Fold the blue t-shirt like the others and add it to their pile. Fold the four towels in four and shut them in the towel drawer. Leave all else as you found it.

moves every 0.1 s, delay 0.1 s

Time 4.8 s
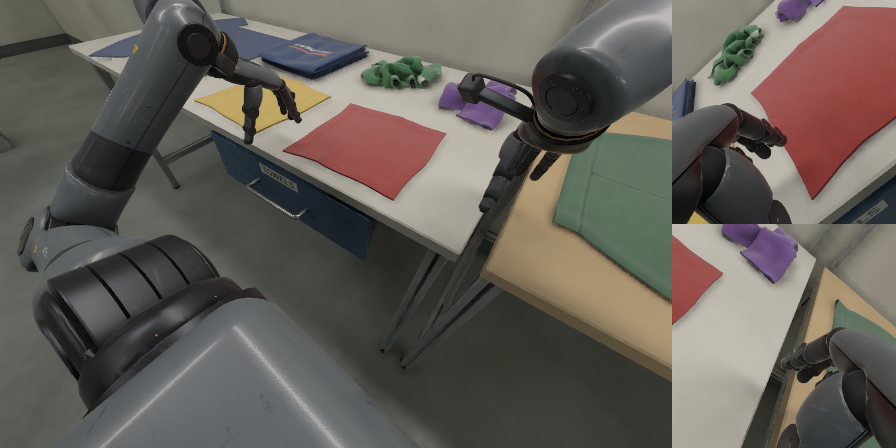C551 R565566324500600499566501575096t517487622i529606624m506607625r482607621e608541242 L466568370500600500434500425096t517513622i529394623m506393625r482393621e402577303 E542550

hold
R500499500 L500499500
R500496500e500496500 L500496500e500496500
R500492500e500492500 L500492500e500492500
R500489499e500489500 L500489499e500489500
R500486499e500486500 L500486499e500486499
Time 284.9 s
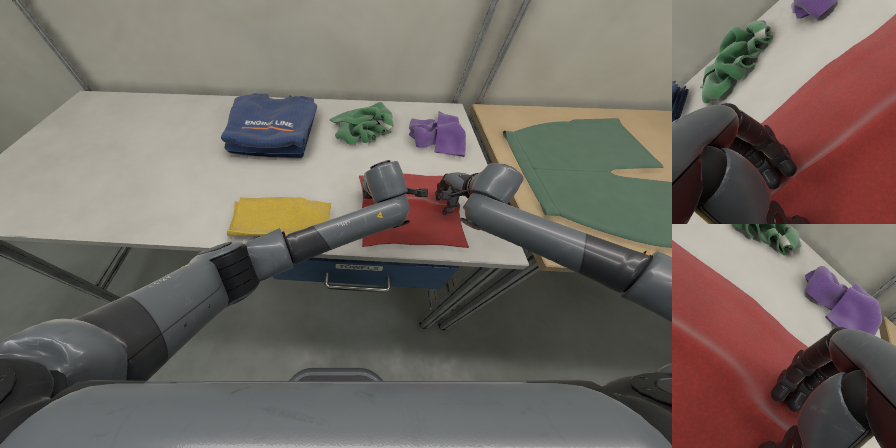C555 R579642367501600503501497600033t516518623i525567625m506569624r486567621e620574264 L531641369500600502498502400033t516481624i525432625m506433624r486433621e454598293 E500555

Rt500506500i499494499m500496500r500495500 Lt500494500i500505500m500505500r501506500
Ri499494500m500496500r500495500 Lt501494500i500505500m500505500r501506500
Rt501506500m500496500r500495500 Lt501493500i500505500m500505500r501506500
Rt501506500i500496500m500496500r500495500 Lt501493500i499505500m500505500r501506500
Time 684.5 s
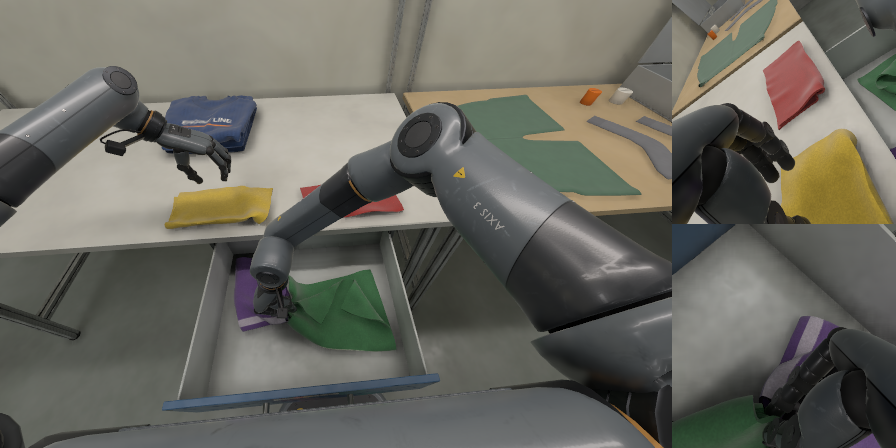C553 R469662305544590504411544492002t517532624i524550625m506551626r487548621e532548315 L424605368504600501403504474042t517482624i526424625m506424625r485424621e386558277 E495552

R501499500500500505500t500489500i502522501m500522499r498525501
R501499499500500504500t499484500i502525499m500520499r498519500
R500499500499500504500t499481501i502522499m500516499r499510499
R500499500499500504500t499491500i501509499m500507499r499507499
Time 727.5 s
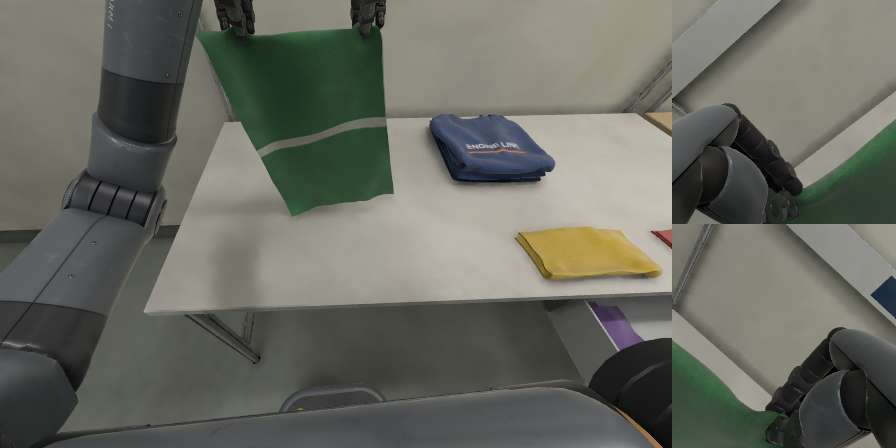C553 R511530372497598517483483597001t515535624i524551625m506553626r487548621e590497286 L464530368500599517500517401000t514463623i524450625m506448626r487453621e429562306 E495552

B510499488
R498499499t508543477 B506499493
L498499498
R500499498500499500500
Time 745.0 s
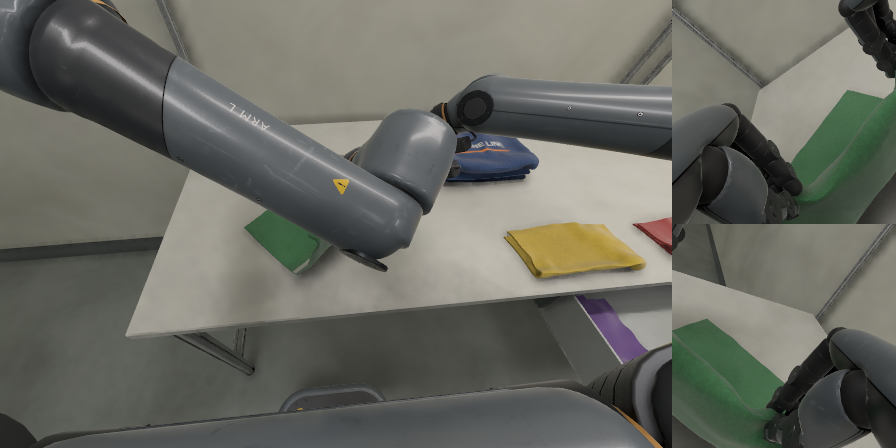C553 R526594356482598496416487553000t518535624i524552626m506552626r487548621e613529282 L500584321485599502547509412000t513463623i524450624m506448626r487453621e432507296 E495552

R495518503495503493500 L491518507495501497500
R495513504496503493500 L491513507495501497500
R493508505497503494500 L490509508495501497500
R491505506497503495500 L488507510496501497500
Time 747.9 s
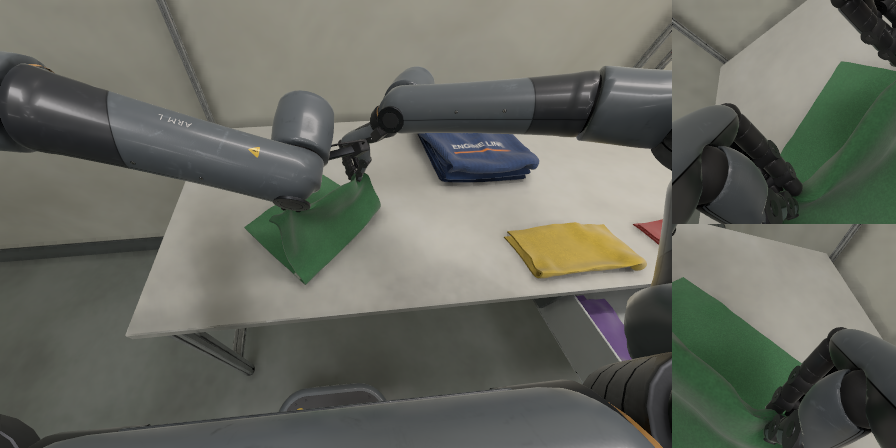C553 R511605369504599483424514564000t517535624i524552625m506552626r487548621e592532305 L480596338496599484542487410000t513463623i524450624m506448626r487453621e408519292 E495552

R491507510500502498500 L489509511499501498500
R491508510501502498500 L489510511499500498500
R491508510501502498500 L489510511499500498500
R492508509500502498500 L489511511499501499500
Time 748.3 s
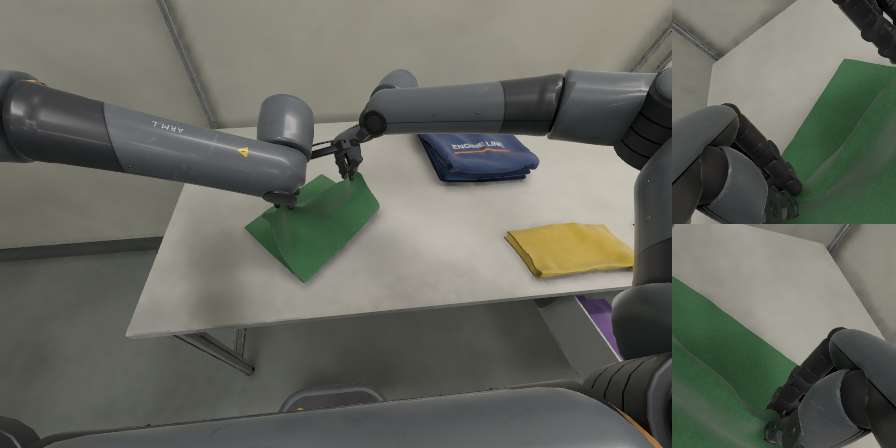C553 R507608374506598483426516566000t517535624i524552625m506552626r487548621e586534309 L476601343499598482541484410000t513463623i524450624m506448626r487453621e405522291 E495552

R492508509500502498500 L489511511499501499500
R492508508500502499500 L489511511499501498500
R492509508501502499500e487502506 L489511510e496503498
R493509508 L490511510501500499500
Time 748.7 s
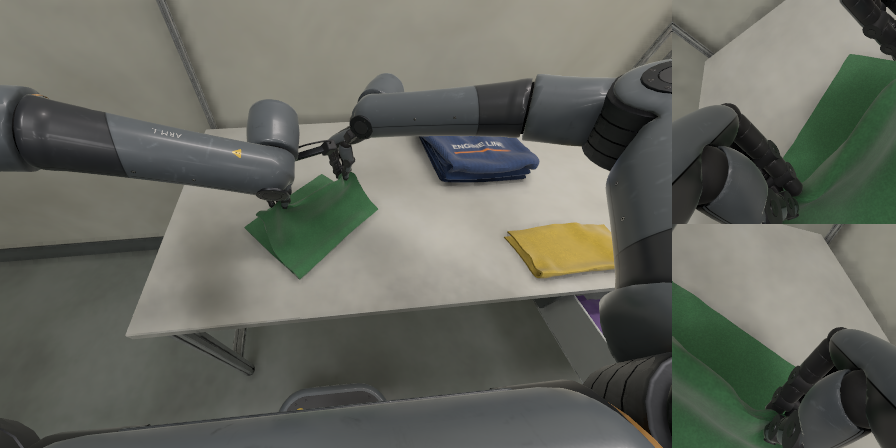C553 R504612378508598483429517568000t517535624i524552625m506552626r487548621e580535312 L471606348501598480539482410000t513463623i524450624m506448626r487453621e403525290 E495552

R493508508501502500500 L490511510501500499500
R493510508501502500500 L490512510
R493510507502502499500 L490513510
R493510507 L490513509501500499500
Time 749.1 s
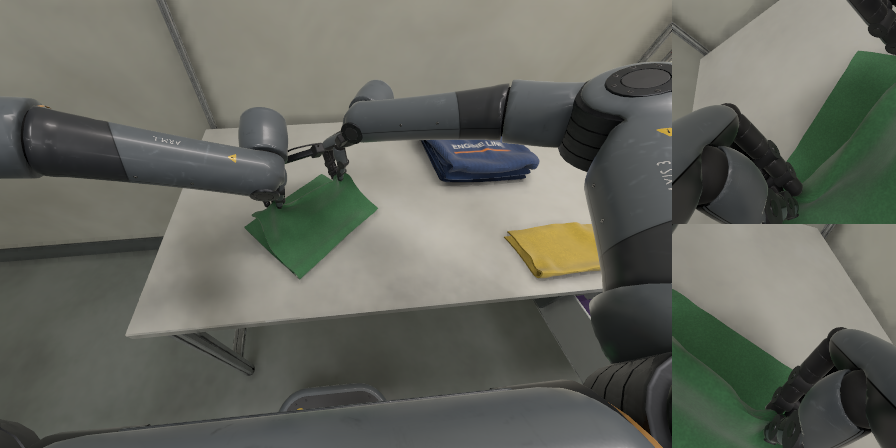C553 R501616381508598484431517570000t517535624i524552625m506552626r487548621e576538314 L467611352502598481539482410000t513463623i524450624m506448626r487453621e402528291 E495552

R493510507501502500500 L490513508
R493510506501502500500 L490513509501501499500
R494510506502502500500 L491514509501501499500
R494510506503502500500 L491514508502500499500
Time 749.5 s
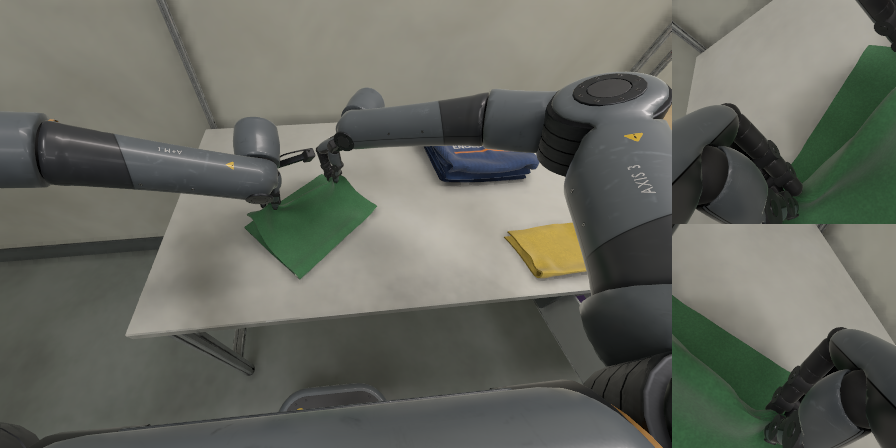C553 R498620384508599486433516573000t517535624i524552625m506552626r487548621e572541315 L462617357503598482538482409000t513463623i524450624m506448626r487453621e401531291 E495552

R495510506503501500500 L492514507502500499500
R495510504503501501500 L492513506502500499500
R496509504503501501500 L493512505502500499500
R497507503502501500500 L494509504e499503500
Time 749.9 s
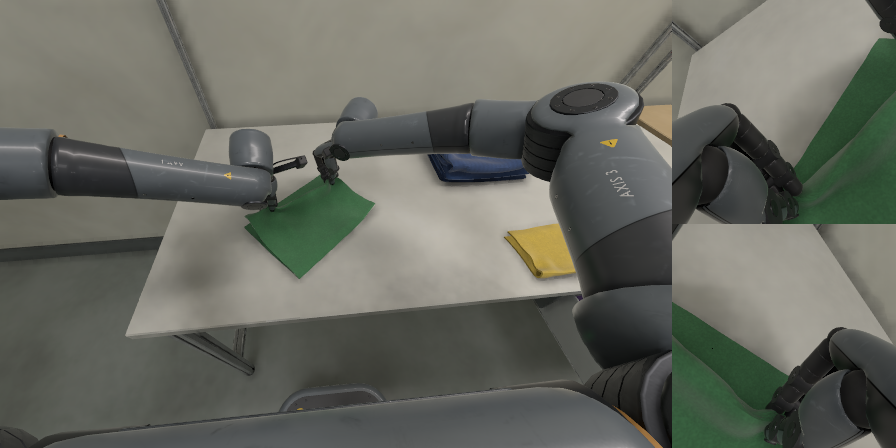C553 R495625387507599490435512575000t517535624i524552625m506552626r487548621e569544316 L459623360505599485538484409000t513463623i524450624m506448626r487453621e400535291 E495552

R498504502502501500500 L496507503502499500500e499502500
Le501501501
R500501500
hold
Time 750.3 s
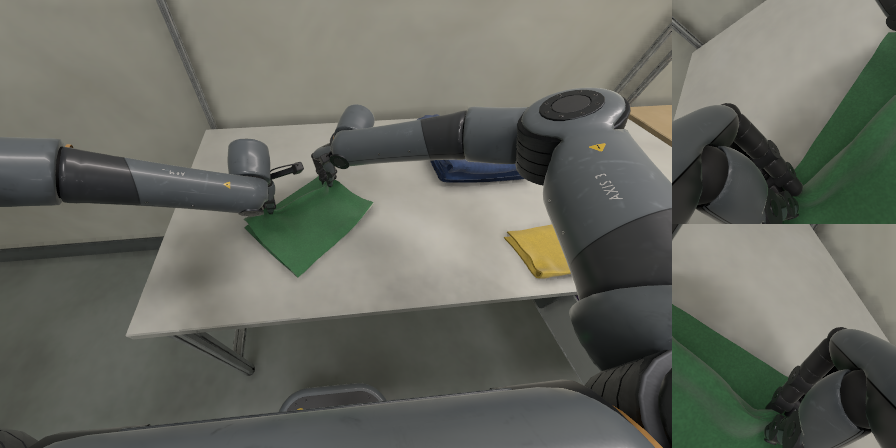C553 R494627388507599492435510575000t517535624i524552625m506552626r487548621e569544316 L458626361505599487539486409000t513463623i524450624m506448626r487453621e400536291 E495552

hold
R501500500503500503500 L499500500503501501500
R501500500507500506500e513499497 L499501500507501503500
R501500499508500507500 L499501499509500504500
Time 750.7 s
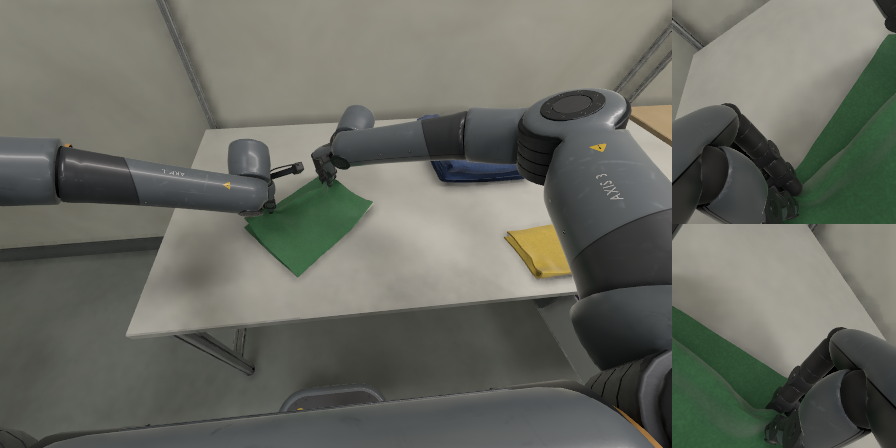C553 R495627388504600496435506576000t517535624i524552625m506552626r487548621e572544315 L458626361504599490538489408000t513463623i524450624m506448626r487453621e400536290 E495552

R501500499508500507500 L499501499509500503500
R500501499508500507500 L499502500508500503500
R500500500508499507500 L498502500508500503500
L499501500505500502500
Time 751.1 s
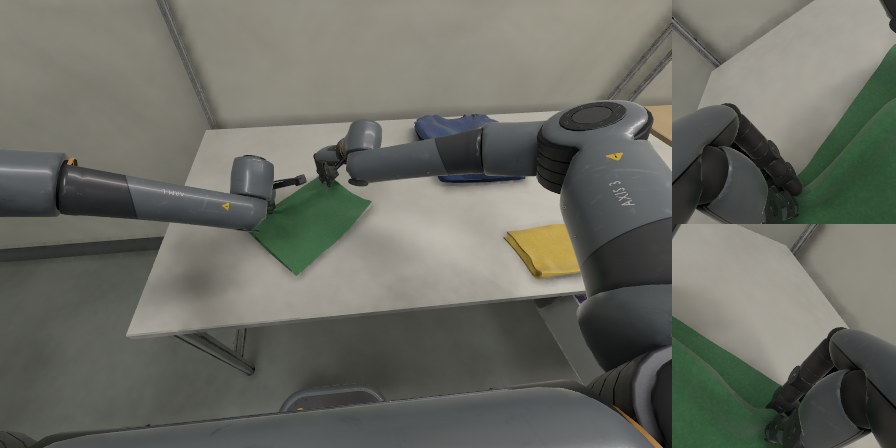C553 R494627388494600508435490575000t517535624i524552625m506552626r487548621e579550313 L457627362499600503539503408000t513463623i524450624m506448626r487453621e398539290 E495552

R501500500501500502500
hold
hold
R500500500
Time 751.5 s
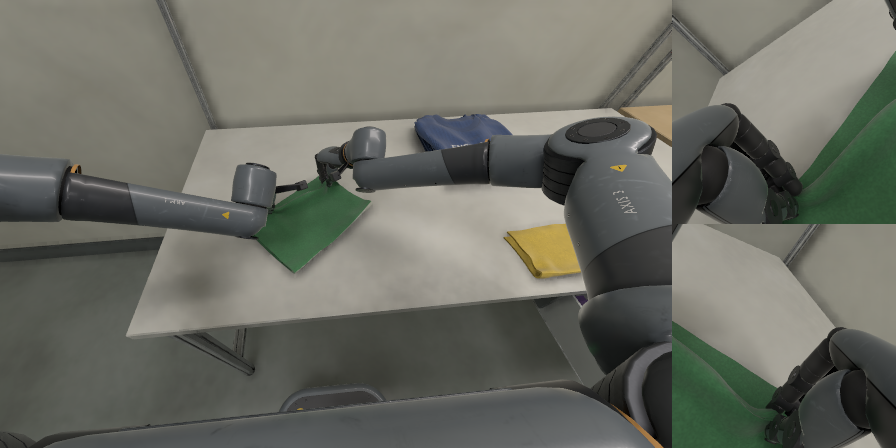C553 R494627388491599510435486575000t517535624i524552625m506552626r487548621e580551313 L457627362498600506539506408000t513463623i524450624m506448626r487453621e398539290 E495552

hold
R500500500t505538481i498477489m500487493r500503501 Lt508465482i499518490m500513492r500497500
Rt502515494i500498498m500505498r499512501 Lt505487495i500498499m500495498r499485502
Rt500486500i502523501m500524499r497531502 Lt503516501i502478501m500476499r497466502
R499500501t500473500i503527500m500529499r497530500 L499500500500500501500t503529501i503468501m500473500r497468499
Rt500469500i503529498m500524499r498520499 Lt503533501i503471499m500479499r498479498
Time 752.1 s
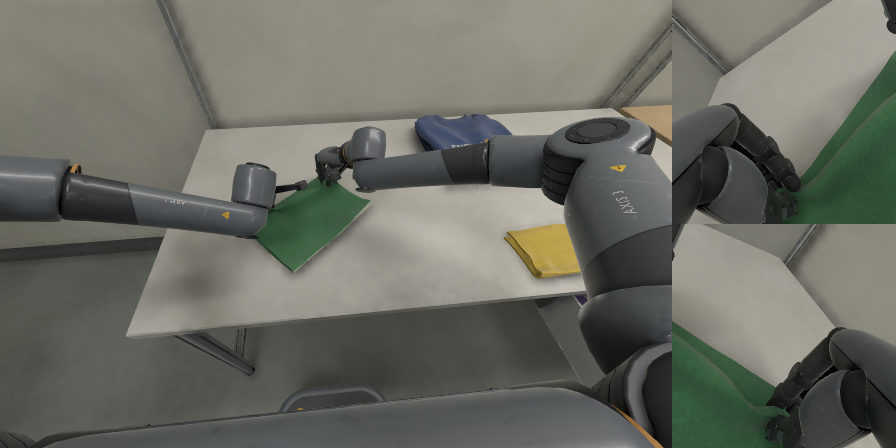C553 R494627388491599510435486575016t517532623i525564626m506566626r486568623e580551313 L457627362498600506539506408014t516467623i525438625m506434626r485430624e399539290 E495552

R499499500t500482500i502515498r499509498 L500499500t501518500i502484499m500487499
Rt500495499i501505499m500504499r500505499 Lt500505500i500496499m500494499
R499499500t500501500 Lm500497500
L500499500
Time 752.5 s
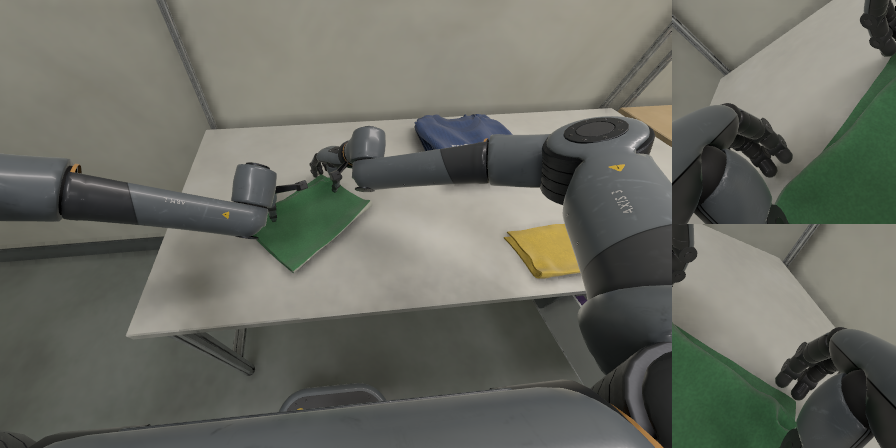C553 R494627388491599510435486575059t517509623i527584625m506584625r484583621e579551313 L457627362497600506538507408059t517491624i527416624m506416625r484416621e399539290 E495552

Lt500499500
R499499501
hold
R500497500501501500500 L499497499
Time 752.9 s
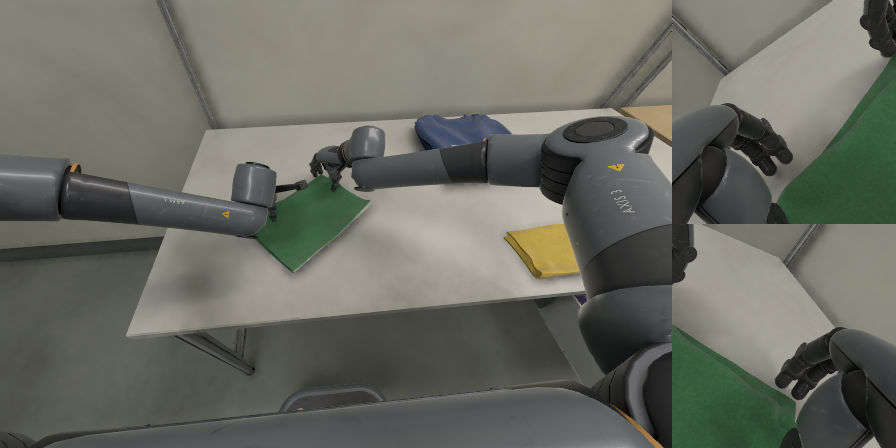C553 R493627389491599510435486575058t517510624i527584625m506584624r484584621e579551313 L457626362497600506538507408058t517490624i527416624m506416625r484416621e399539290 E495552

R500494500500502500500 L499494499501501500500
R500489499499503499500 L499489499
R500484499499503499500 L499486499500502500500
R501481499499504499500 L499483498499503500500
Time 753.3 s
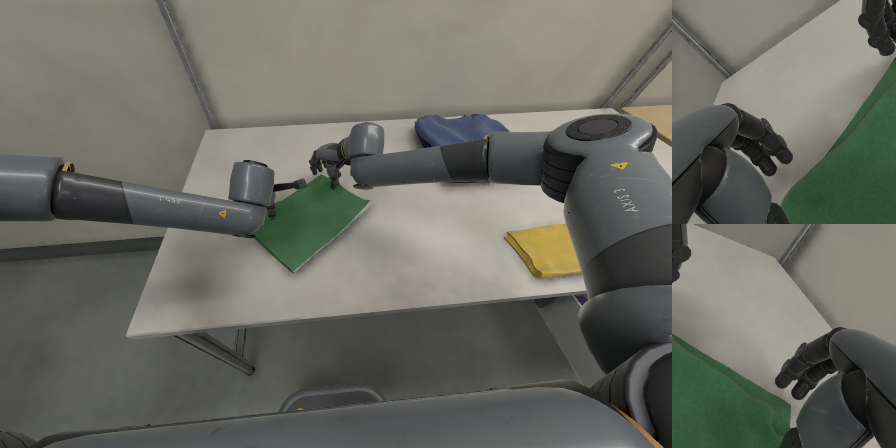C553 R493623389492599510438487577058t517510624i527584625m506584624r484584621e579548313 L456623362497600507537508408058t517490624i527416624m506416625r484416621e397537288 E495552

R501480499498505499500e499483500 L500481498500503500500
R502480498498507499500 L500480500500505500500
R503480496498509498500 L500481500499507500500
R505482493498510498500 L500482500499508500500e496487491
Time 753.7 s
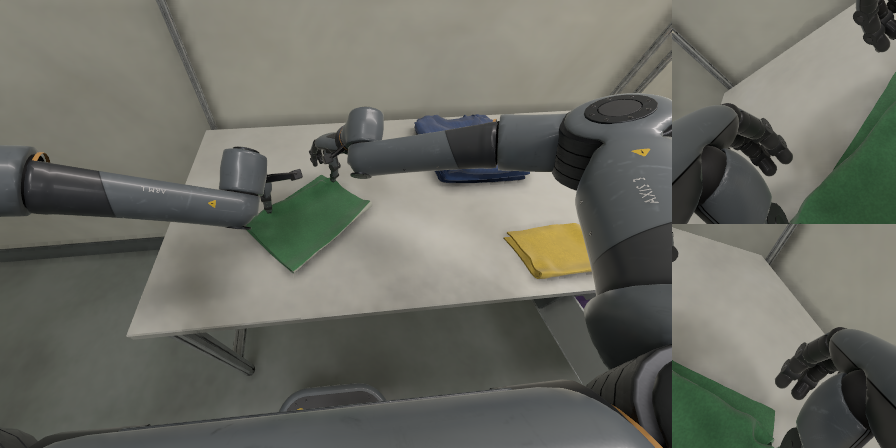C553 R494615388494600508445490583058t517510624i527584625m506584624r484584621e580543313 L456615361498600507531507405058t517490624i527416624m506416625r484416621e394533285 E495552

R507482491498510499500 L500482500499508500500
R509483488498510499500 L501483499499508500500
R509484488499509499500 L501484500500507499500
R507489489499507499500 L500488500500506499500
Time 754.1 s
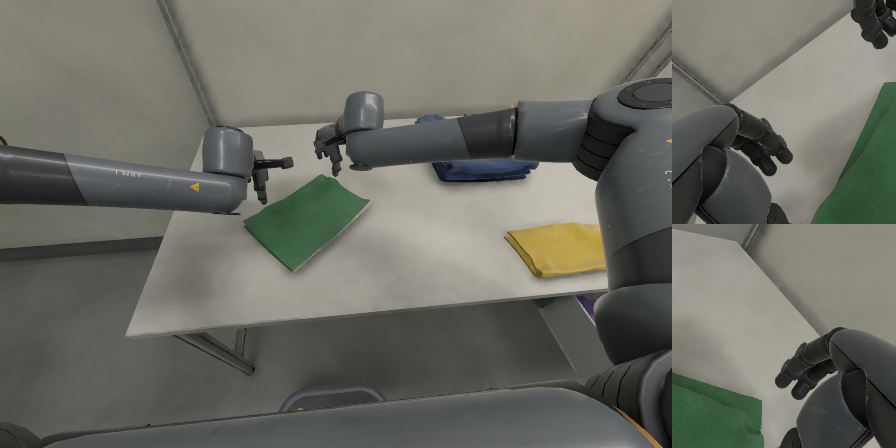C553 R497607383497600506458493591058t517510624i527584625m506584624r484584621e584538310 L456607361498600506519506402058t517490624i527416624m506416625r484416621e392527281 E495552

R506492491499505499500 L500492500499504500500
R504495495499503500500 L500495500499502500500
R502498498 L500498500500501500500
L500500500
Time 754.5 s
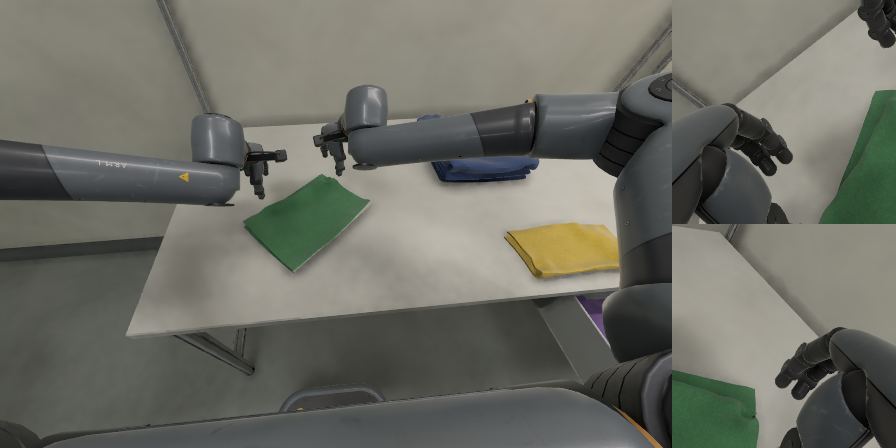C553 R500604380498600505465494593058t517510624i527584625m506584624r484584621e586537309 L456604361499600505514505401058t517490624i527416624m506416625r484416621e391526280 E495552

hold
hold
hold
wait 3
R501500495500503500500t500498500i500503500m500502500r500502500e501497499 L500500501500503500500t500502500i500498500m500498500r500497500
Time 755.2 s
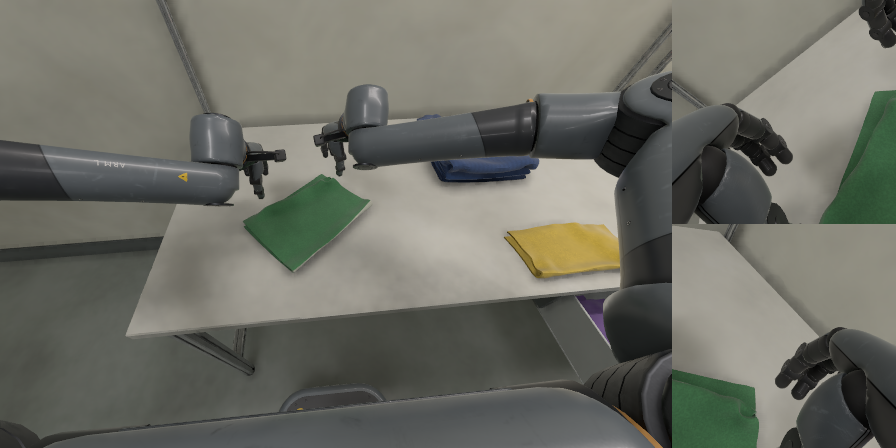C553 R500604380498600505464494593058t517510624i527584625m506584624r484584621e586537309 L456604361499600505514505401058t517490624i527416624m506416625r484416621e391526280 E495552

R502500490500505500500e503497498 L501500503500505500500
R502500485499507500500t500498500i500502500r500502500e503498498 L500500505500508499500t500502500
R503501482499509500500e503498498 L501501506499511499500i500499500
R503502479499511501500 L501501507499513499500
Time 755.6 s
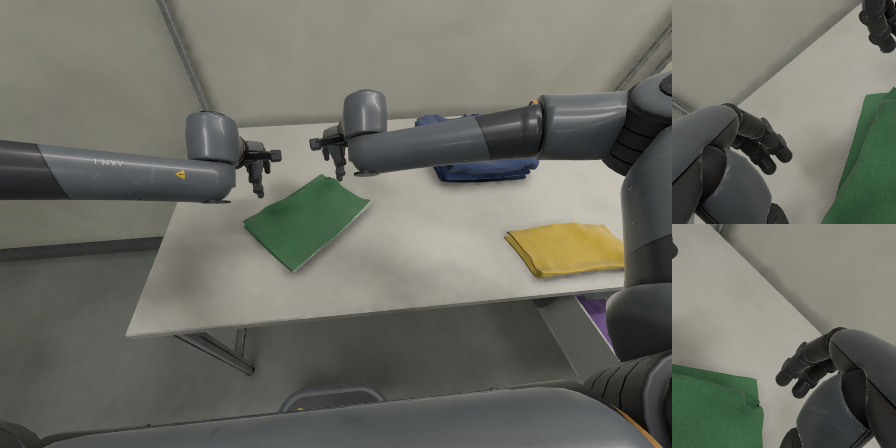C553 R501604374498600505475495597061t517508624i527586625m506586624r484586621e587535308 L456604363500600504502504400061t517492624i527415624m506414625r484414621e391526279 E495552

R502503477499513501500 L502502508500513499500
R502504477499513501500 L502503507500514499500
R501504478499513501500 L503503507500514499500
R501505480499513501500 L503504506500514499500
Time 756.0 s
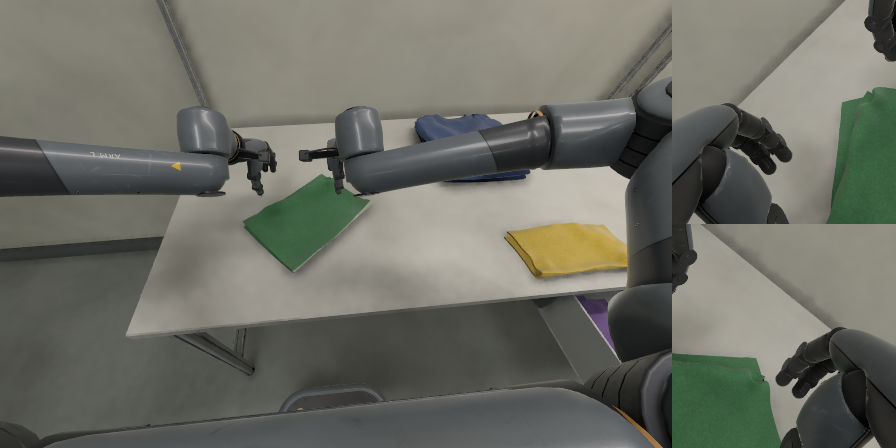C553 R502605364497600504494496600062t517508624i527586625m506586624r484586621e588537308 L458605366502600504481504402062t517492624i527414624m506414625r484414621e391527279 E495552

R501505481499512500500 L505505505499514499500
R500505483499513500500e493500504 L505505505499514499500e506495505
R500506485499513501500e491500505 L505505504499514499500e507493505
R499507485499514501500 L505506503499514499500e507495506
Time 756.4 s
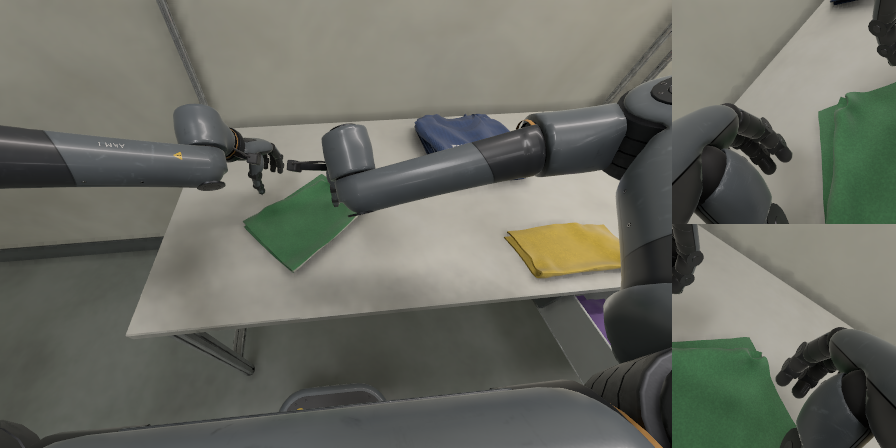C553 R502608357497600504514496599062t517508624i527586625m506586624r484586621e586537309 L460608368504600501460503408062t517492624i527414624m506414625r484414621e393526281 E495552

R497509485500514501500 L507508503500515499500e509497508
R495510486500514501500 L508510503500515499500
R494512487499514501500 L509511503499514500500
R493513489500514501500 L510511503499514500500
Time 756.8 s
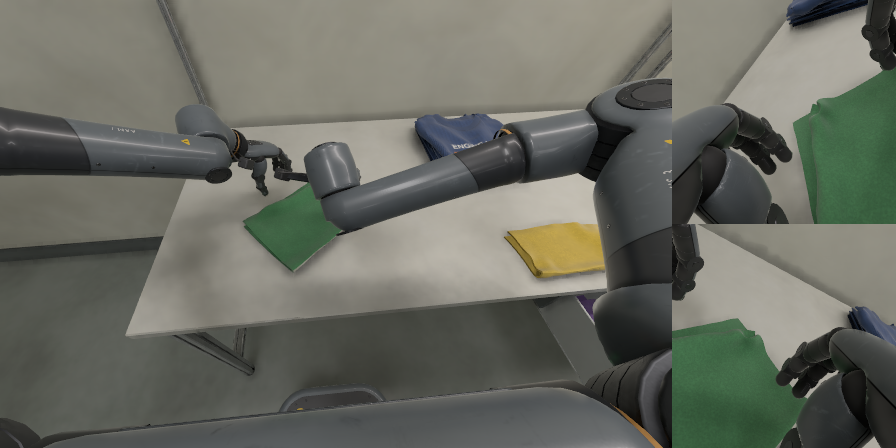C553 R500612351496600505535497594062t517508624i527586625m506586624r484586621e580541312 L463612370506600499441503420062t517492624i527414624m506414625r484414621e398525285 E495552

R492514490500514501500 L510513502500514500500
R491514491500513501500 L510514501500513500500
R491512492500511500500 L510513501499511499500
R493510494500509500500 L508510501499509499500
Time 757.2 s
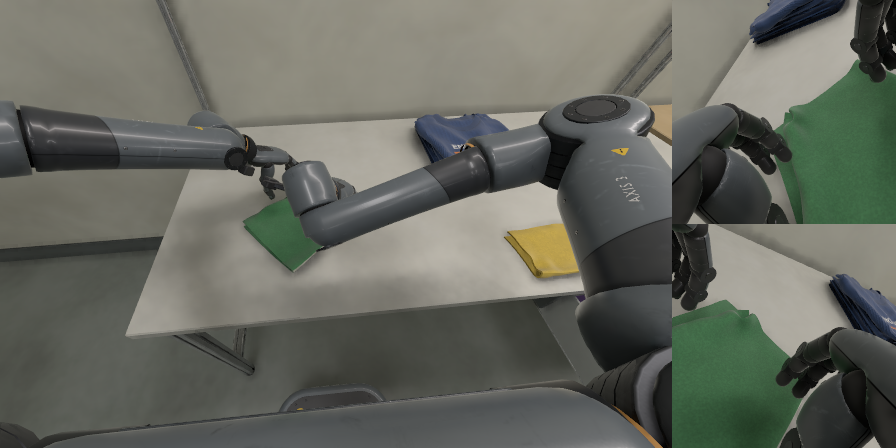C553 R497618347496600506553497585062t517508624i527586625m506586624r484586621e572546315 L468618370506600497426503433062t517492624i527414624m506414625r484413621e400532290 E495552

R496508496499507500500e488504504 L506507500500507500500
R498504498
L501500499500501500500
hold
